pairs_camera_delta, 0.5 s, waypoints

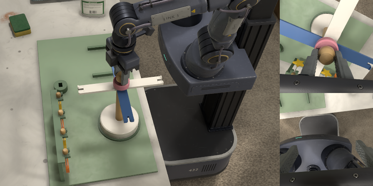R 6 -450 1482, -6 62 79, -18 -78 60, 110. L -55 -50 1251, -7 62 78, 51 69 -50, 31. Camera 1216, 7 -62 -78

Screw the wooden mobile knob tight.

R: position x=+0 y=+0 z=+0 rotation rx=+0.0 ry=-0.1 rz=+0.0 | L: position x=+0 y=+0 z=+1 rotation rx=+0.0 ry=+0.0 rz=+0.0 grip=+15
